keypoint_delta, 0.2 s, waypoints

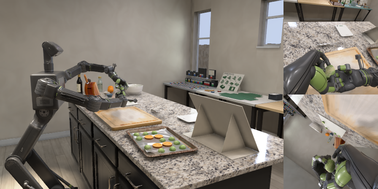R -161 320 1983, -9 -71 70, -17 70 69, 30, tips 15 16 107, 16 78 108, 6 44 74, -10 41 66, -21 39 59. L -161 326 1975, 8 71 -70, -91 -24 -34, 18, tips 17 -23 106, 18 -67 108, 7 -44 67, -10 -41 60, -21 -40 54. Base. Camera 534, 0 18 98, 100 0 0

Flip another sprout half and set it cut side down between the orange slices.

R499495505499503502501497496t500500500i499500500m500500500r500500499l501499499 L500500500504502501496500498t500499499i501504499m500500500r500500500l500500500 B500500500
